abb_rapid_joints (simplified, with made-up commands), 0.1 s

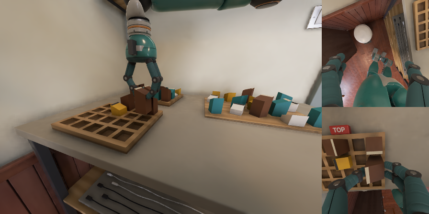R joints 111 60 -78 103 -82 86 25, 499 -133 907, 0 0 -100, -74 -67 0, 33, tips 0 -25 145, 12 25 147, -12 25 146. L joints 126 91 -59 136 -51 100 11, 300 220 1074, 1 0 -100, 38 -93 0, 126, tips 0 75 145, 12 -74 147, -12 -74 147. Torso joints 408. Base. Head -26 20. Camera 183 -41 978, 85 -41 -34, -44 -90 0
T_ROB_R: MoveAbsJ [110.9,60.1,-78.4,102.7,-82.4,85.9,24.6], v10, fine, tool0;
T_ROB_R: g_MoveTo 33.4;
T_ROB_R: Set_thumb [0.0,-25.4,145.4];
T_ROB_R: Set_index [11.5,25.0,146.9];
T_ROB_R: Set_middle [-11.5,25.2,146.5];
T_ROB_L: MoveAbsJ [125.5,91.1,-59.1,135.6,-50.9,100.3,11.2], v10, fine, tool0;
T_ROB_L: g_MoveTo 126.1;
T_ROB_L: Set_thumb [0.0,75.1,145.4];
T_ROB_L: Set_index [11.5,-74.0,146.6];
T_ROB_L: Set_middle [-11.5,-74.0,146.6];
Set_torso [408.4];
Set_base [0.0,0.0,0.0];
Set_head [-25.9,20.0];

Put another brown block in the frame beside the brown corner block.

T_ROB_R: MoveAbsJ [110.5,60.1,-78.5,103.0,-82.8,85.5,24.6], v20, fine, tool0;
T_ROB_R: g_MoveTo 18.5;
T_ROB_R: Set_thumb [0.0,-14.9,142.5];
T_ROB_R: Set_index [11.5,16.4,145.0];
T_ROB_R: Set_middle [-11.5,17.4,144.6];
Set_base [-0.1,-0.1,0.0];
